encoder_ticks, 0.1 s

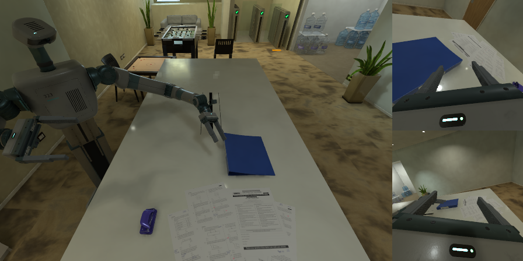R joints 58 49 -40 139 52 -45 -122, 563 -64 431, 60 80 -7, 73 -58 -36, 128. L joints 16 59 -5 95 -112 45 27, 715 548 137, 84 -19 -51, 11 -86 50, 90. Torso joints 892. Camera 1192 -41 842, -57 50 -65, 67 74 -2
2713,2609,1594,3633,2635,1536,655,128,2231,2723,1990,3125,774,2556,2359,90,892

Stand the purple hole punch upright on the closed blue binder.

2713,2610,1594,3633,2636,1536,655,128,2272,2696,1928,3180,738,2586,2335,90,892
